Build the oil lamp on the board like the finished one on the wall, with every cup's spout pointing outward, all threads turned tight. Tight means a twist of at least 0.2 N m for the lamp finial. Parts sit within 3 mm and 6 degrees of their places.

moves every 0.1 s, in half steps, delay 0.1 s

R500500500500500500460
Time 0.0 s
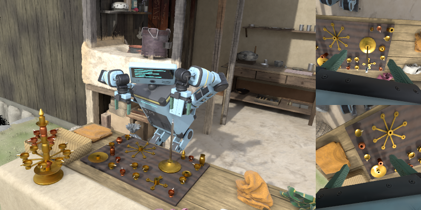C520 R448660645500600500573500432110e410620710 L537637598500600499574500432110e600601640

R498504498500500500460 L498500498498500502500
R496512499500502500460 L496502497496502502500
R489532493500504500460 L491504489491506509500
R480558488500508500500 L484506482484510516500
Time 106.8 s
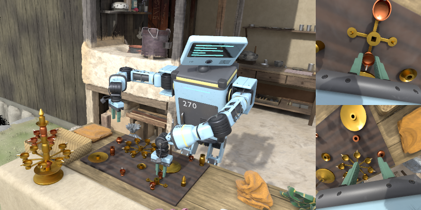C520 R440669631499600500436500577050e447612708 L513717553500600499409500542035e581629537

hold
hold
L500492500
L500482502
L502456504498496500500
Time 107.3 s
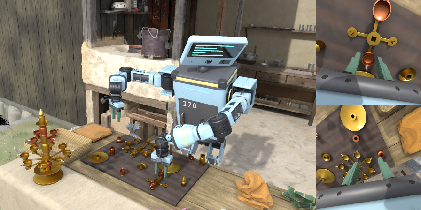C520 R440669631499600500436500577050e447612708 L513716553500600500409500542043e581629537

L509430507498492498500
L526422511500490498500e521444477
L542434517502486500503e533448474
L567458522502484500500
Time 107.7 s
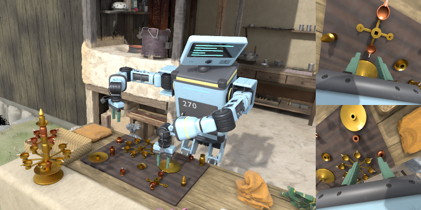C520 R440669631499600500436500577050e447612708 L517701555500600499407500536044e584620533

L588482525500482500500
L600496524500482498500
L602500526502484498500
L604500526502484498500e568490476
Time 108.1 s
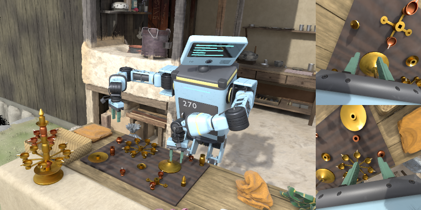C520 R440669631499600500436500577050e447612708 L536697560500600499403500524046e597615526

L602500526500482500500e566490480
L593500533500484500500
L580500543502486498500
L552502562502490498500
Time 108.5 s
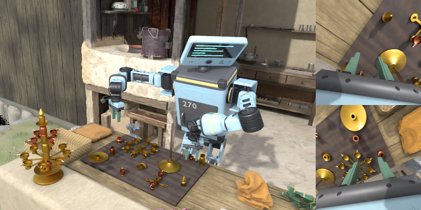C520 R440669631499600500436500577050e447612708 L558697567499600499401499511046e611613521

L522500582
L502500598
L493502604
L490512596
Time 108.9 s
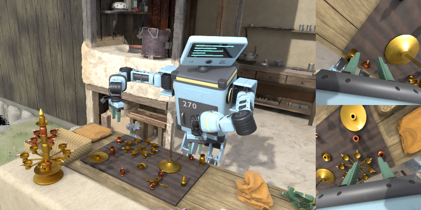C520 R440669631499600500436500577050e447612708 L562698586500600500400500508046e604618523

L494524583
L497546557
L500564532e475546527
L502552514
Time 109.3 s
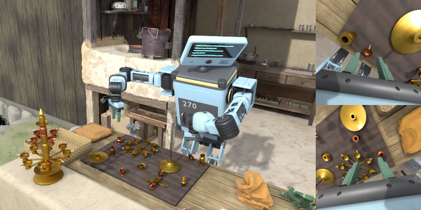C520 R440669631499600500436500577050e447612708 L561705602500600500400500508046e588629532

L500530504
L500514500
hold
hold
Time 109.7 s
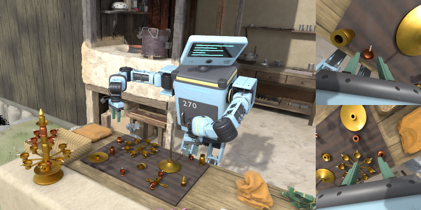C520 R440669631499600500436500577050e447611708 L561712603500600500400500508046e587633534

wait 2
L500506500498498500500
L498516500
L498526500
L500532498500498500500
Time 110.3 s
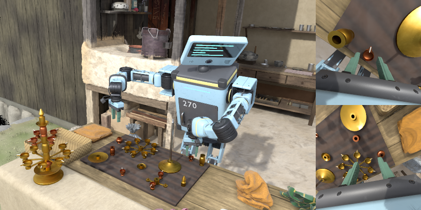C520 R440669631499600500436500577050e447611708 L561714602500600499400500507046e587635535

L500526498
L500514500
hold
hold
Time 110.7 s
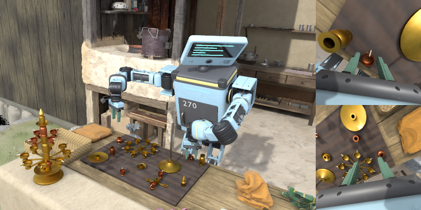C520 R440669631499600500436500577050e447611708 L561719602500600499400500506046e588638536

L500500500500500500460
L500500500500500500460
L500500500500500500463
hold
